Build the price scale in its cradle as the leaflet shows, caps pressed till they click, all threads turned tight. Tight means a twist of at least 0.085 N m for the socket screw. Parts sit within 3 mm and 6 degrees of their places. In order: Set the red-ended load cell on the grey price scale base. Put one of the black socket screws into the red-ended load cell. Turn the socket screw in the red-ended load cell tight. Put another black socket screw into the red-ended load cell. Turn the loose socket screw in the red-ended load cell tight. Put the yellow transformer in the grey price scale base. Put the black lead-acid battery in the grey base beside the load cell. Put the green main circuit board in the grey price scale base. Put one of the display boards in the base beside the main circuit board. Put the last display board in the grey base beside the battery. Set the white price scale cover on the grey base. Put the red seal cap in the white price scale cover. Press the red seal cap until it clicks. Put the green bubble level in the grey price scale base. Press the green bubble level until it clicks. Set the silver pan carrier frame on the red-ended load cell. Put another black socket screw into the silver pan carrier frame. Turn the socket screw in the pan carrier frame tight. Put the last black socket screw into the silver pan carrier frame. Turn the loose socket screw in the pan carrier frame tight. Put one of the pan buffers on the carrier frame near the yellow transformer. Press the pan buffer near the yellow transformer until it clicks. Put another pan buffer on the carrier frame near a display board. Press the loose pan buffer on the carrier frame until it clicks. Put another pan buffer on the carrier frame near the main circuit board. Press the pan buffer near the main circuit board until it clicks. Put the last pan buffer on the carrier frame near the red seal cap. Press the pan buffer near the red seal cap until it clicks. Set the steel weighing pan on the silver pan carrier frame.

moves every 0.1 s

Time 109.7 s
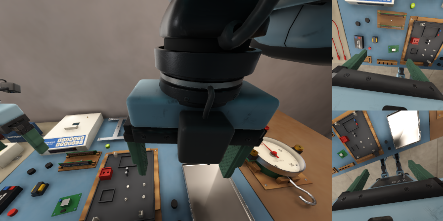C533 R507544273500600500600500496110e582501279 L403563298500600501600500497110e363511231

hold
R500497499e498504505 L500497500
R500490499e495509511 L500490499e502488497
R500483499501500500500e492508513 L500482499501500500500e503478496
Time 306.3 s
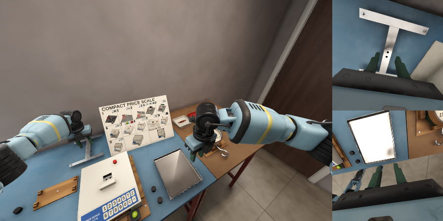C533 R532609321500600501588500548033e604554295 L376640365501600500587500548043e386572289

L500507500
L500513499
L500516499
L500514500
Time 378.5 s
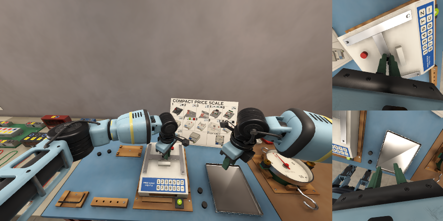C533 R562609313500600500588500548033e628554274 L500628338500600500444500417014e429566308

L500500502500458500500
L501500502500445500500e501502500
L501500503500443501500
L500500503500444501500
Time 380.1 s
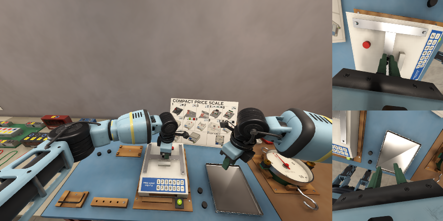C533 R562609313500600500588500548033e628554274 L500628338500600500478500402008e430567308

L499500498500545499500
L499500499500534500500
L499500499500517500506
L500500501500487500500
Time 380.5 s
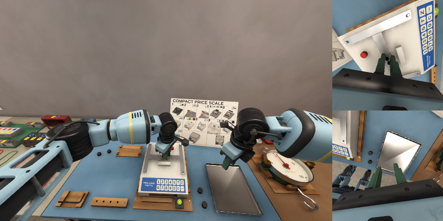C533 R562609313500600500588500548033e628554274 L499627338500600500444500417014e429566308

L501500502500461500500e502500500
L501501502500450501500
L501500503500448501500
L500501502500447500500
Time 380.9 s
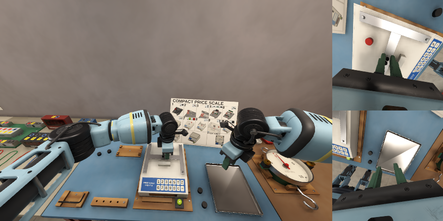C533 R562609313500600500588500548033e628554274 L500628339500600500514500401014e430567308

L499500502500451500500e500502500
L499500501500464500500
L500499501500483500493
L501500499500513500500
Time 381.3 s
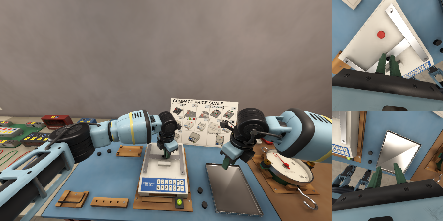C533 R562609313500600500588500548033e628554274 L500628339500600500552500415008e429568308

L501500498500539500500
L500500498500550500500
L500500498500552500500
L499500498500552500497e499494501
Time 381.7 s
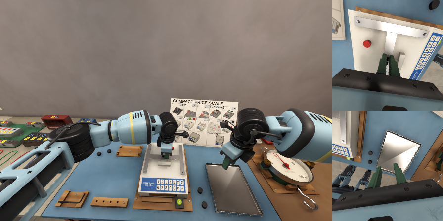C533 R562609313500600500588500548033e628554274 L500628339500600500492500400008e430567308

L499500498500551500500
L499500499500536500500
L499500499500517500506
L500500501500487500500
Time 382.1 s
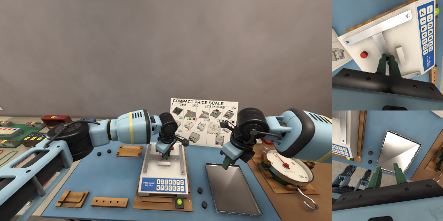C533 R562609313500600500588500548033e628554274 L499628338500600500444500417014e429566308

L501500502500462500500e501501500
L501500502500450500500
L500500502500448500500
L500500502500447500500e501503499
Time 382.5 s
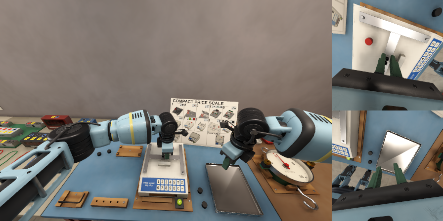C533 R562609313500600500588500548033e628554274 L500628339500600500514500401014e429567308

L499500503500450500500
L500500502500464500500
L500501500499483500493
L501500499500513500500
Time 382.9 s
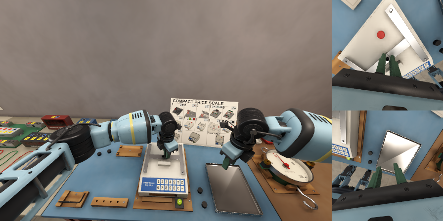C533 R562609313500600500588500548033e628554274 L500628340500600500552500415009e430569307

L501500498500539500500
L500500498500550500500e499494502
L500500498500552500500
L499500498500552500497
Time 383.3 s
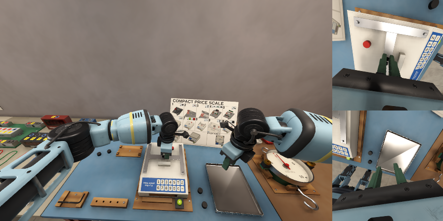C533 R562609313500600500588500548033e628554274 L500628338500600500481500402008e430567308

L499500498500549500500
L499500499500536500500
L499500499500517500506
L500500501500487500500e499497500
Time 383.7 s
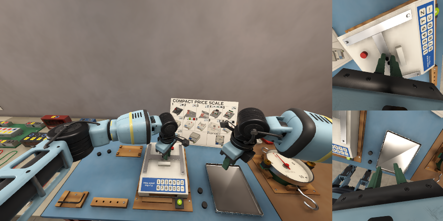C533 R562609313500600500588500548033e628554274 L499628338499600500444500417014e429566308

L501500502500461500500
L501500502500450500500
L500501502500448500500
L500500503500448500500e501503499
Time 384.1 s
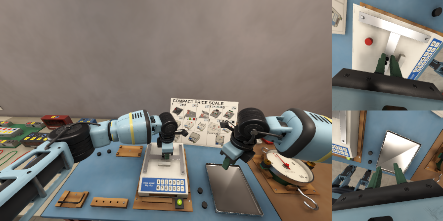C533 R562609313500600500588500548033e628554274 L500628339500600500514500401014e429567308

L499500503500450500500
L500500501500463500500
L500501500500483500493
L501499499500513500500
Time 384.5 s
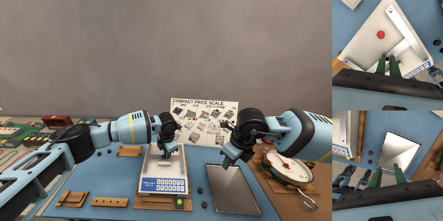C533 R562609313500600500588500548033e628554274 L500628339500600500552500414009e430569307

L501499498500539500500
L500499498500550500500e500493501
L500499498500552500500
L499499498500552500497
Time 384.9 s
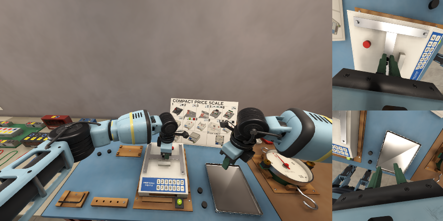C533 R562609313500600501588500548033e628554274 L500628339500600500490500400009e430567308

L499499498500549500500
L499500499500536500500
L499500499500517500506
L500500501500487500500e500497501
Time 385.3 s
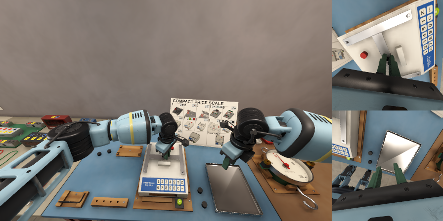C533 R562609313500600500588500548033e628554274 L500628338500600500444500417014e429566308

L500500502500461500500
L501500502500450500500
L500500502500448500500
L500500502500447500500e501503499
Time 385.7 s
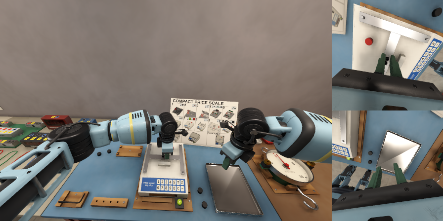C533 R562609313500600500588500548033e628554274 L500628339500600500514500401014e429567308

L500500502500450500500
L500500502499464500500
L500501501499483500492
L500500499500512500500
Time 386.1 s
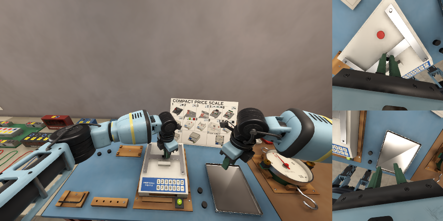C533 R562609313500600500588500548033e628554274 L500628340500600500552500415008e430569307

L500500498501539500500
L500500498500551500500e500493502
L499500498500552500500
L499500498500553500500
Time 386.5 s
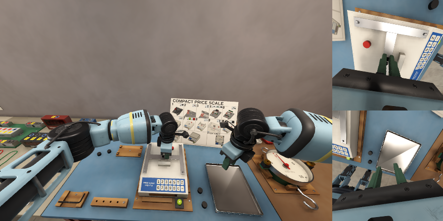C533 R562609313500600500588500548033e628554274 L500628338500600500481500402008e429567308

L499500498500549500500
L499500499500535500500
L499500500500517500506
L499500501500486500500e500498500
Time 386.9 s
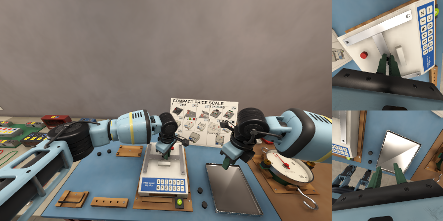C533 R562609313500600500588500548033e628554274 L500628338500600500444500417014e429566308

L500500502500458500500
L501500502500446500500
L501501502500443501500
L500500503500443501500e501502500
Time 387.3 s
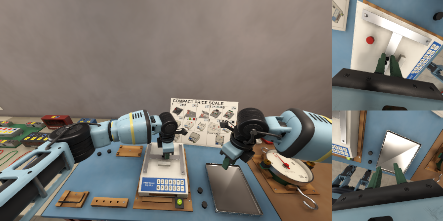C533 R562609313500600500588500548033e628554274 L500628339500600500511500401014e430568308

L500500502500447500500
L499500502500467500500
hold
L500500500
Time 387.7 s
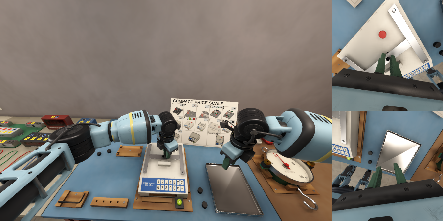C533 R562609313500600500588500548033e628554274 L499628340500600500558500418014e430568307

hold
L501500499500500500500
L500500500
L500500500500503500493
L500500500500509500500
L500500500500520500500
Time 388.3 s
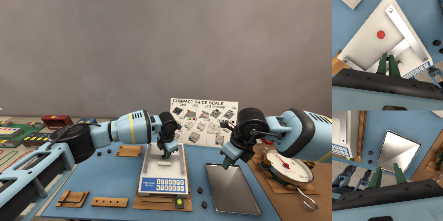C533 R562609313500600500588500548033e628554274 L500628339500600500553500415008e430568307

L500500499500534500500
L500500498500544500497e499494501
L500500498500548500500
L499500498500548499500
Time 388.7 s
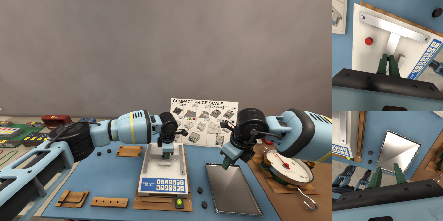C533 R562609313500600500588500548033e628554274 L500628339500600500496500400008e430567308

L499500498500548499500
L499500498500540500500
L499500499500526500500
L499500500500502500506e500496500
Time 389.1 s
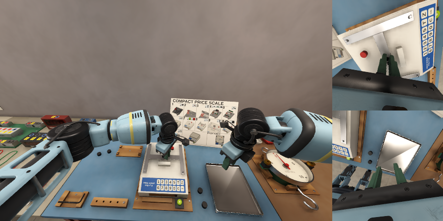C533 R562609313500600500588500548033e628554274 L500628338500600500443500418008e429566308

L500500501500473500500e501498500
L501500502500454501500
L501501502500449501500
L500500503500448500500
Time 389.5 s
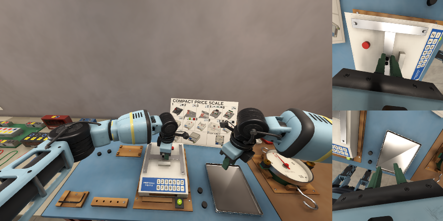C533 R562609313500600500588500548033e628554274 L500628339499600500495500400014e430567308

L500500503500448500500e500503500
L499500502500456500500
L500500501500472500500
L500500500500498500493
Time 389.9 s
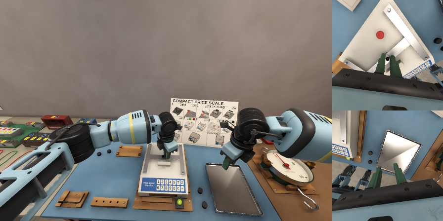C533 R562609313500600500588500548033e628554274 L499628339500600500554500416014e429568307

L501500498500527500500
L500500498500546500500
L500500498500552500500e500493501
L500500498500552500500
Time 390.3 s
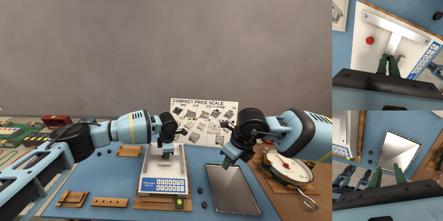C533 R562609313500600500588500548033e628554274 L500628339500600500500500400008e430567308

L499500498500552500497
L499500498500543499500
L499500499500528499500
L500500500500503500506
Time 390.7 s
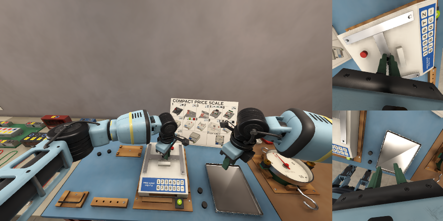C533 R562609313500600500588500548033e628554274 L500628338500600500442500418008e429566308

L500500501500473501500e501499500
L501500502500454501500
L501500503500448500500
L500501502500448500500e500503499
